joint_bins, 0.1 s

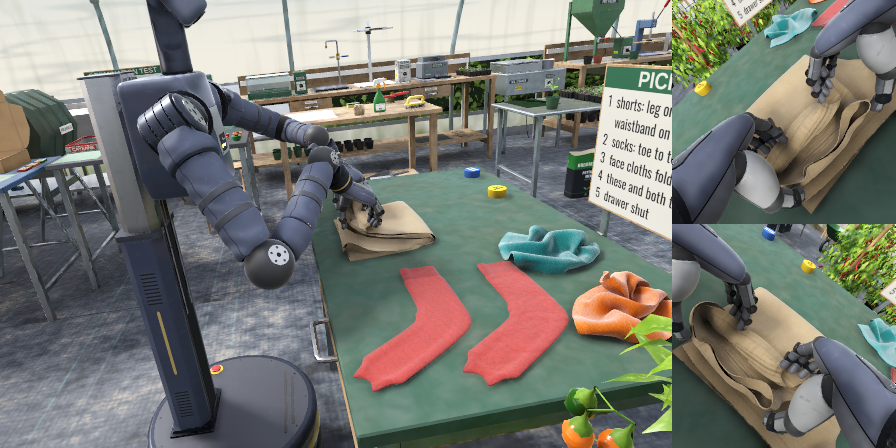R joints 30 31 -49 125 28 -84 49, 441 -50 868, -8 17 -98, 96 28 -3, 60, tips 15 9 124, 21 84 126, 4 84 125, -13 85 122, -27 87 109. L joints 53 47 -75 125 39 -66 62, 440 78 868, -10 -16 -98, -94 35 4, 61, tips 15 -9 124, 21 -85 125, 4 -85 125, -12 -85 122, -28 -86 109. Torso joints 688. Base. Camera 303 -1133 1317, 7 92 -38, 99 -11 -9

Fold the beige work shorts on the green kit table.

129 127 128 128 129 123 129 160 128 128 128 128 128 128 128 128 128 128 128 128 128 128 128 129 127 128 128 129 125 129 161 128 128 128 128 128 128 128 128 128 128 128 128 128 128 128 128 128 128 128
